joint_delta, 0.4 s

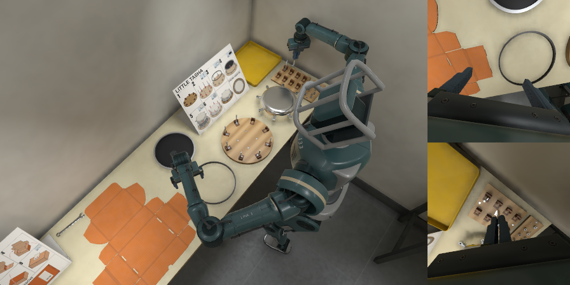R joints 54 82 -58 70 86 -85 37, 394 -618 144, 0 0 -100, -76 -66 0, 5. L joints 89 57 -95 95 89 -85 3, 481 308 165, -1 1 -100, -58 -82 0, 110. Torso joints 474. Base. Camera 68 611 1381, 30 -38 -88, -84 -53 -6

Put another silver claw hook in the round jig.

R505553525709518455705495 B500500500
